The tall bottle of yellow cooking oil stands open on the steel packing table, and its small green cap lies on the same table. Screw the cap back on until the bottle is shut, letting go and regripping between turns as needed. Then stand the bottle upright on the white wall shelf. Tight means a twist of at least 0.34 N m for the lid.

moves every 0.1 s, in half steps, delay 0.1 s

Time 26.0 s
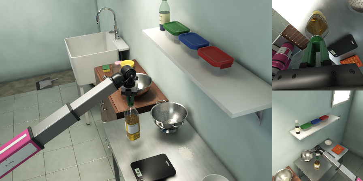C532 R483747613500600500597500476014e462707602

R502520499501536502500
R500520500501556502500
R500520500500548500500
R500520500500528500500
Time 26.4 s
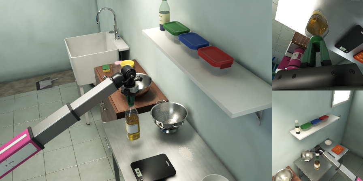C532 R483747613500600500587500451014e462707602

R500520500500536500500
R502520499501556502500
R502520499501548502500
hold
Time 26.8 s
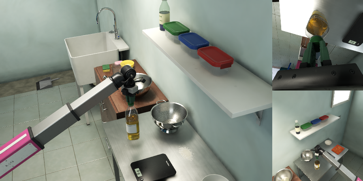C532 R483747613500600500570500429014e462707602

R500520500500506500500
hold
hold
R499504503
